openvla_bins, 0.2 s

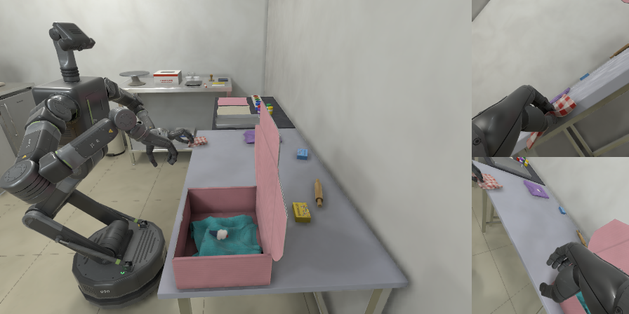R -277 17 942, 1 88 47, 84 -26 47, 39, tips 15 20 124, 21 73 125, 4 74 125, -12 74 121, -27 76 109. L -277 -93 1544, 79 53 31, -61 71 34, 0, tips 16 -41 125, 21 -54 126, 5 -52 127, -12 -47 121, -28 -49 110. Base. Camera 635, 0 -89 -46

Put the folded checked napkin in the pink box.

128 128 128 128 128 128 102 128 128 128 128 128 128 128 128 128 128 128 128 128 128 128 130 118 123 128 128 128 1 128 128 128 128 128 128 128 128 128 128 128 128 128 128 128 128 128 128
